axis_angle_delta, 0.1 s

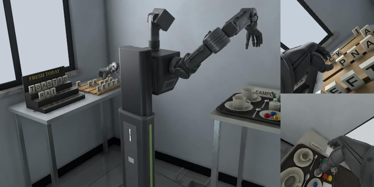R 361 -439 419, 0 0 -100, 100 0 0, 81, tips 13 -10 103, 18 89 104, 3 90 105, -11 90 102, -24 88 86. L 165 662 90, -8 46 -88, 14 -87 -47, 21, tips 12 -22 104, 20 -56 106, 5 -56 105, -8 -34 55, -18 -32 50. Base. Camera -1222 -1163 713, 67 67 -32, 70 -71 -3

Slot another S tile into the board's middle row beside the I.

right position: 0.0 0.0 0.0
left position: 7.0 -1.6 -0.5; rotation: 0.25 -0.58 -0.78 0.5; gripper: 2.1; thumb: 0.0 0.0 0.0; index: 0.0 0.0 0.0; middle: 0.0 0.0 0.0; ring: 0.0 0.0 0.0; little: 0.0 0.0 -0.1
base: 0.0 0.0 0.0
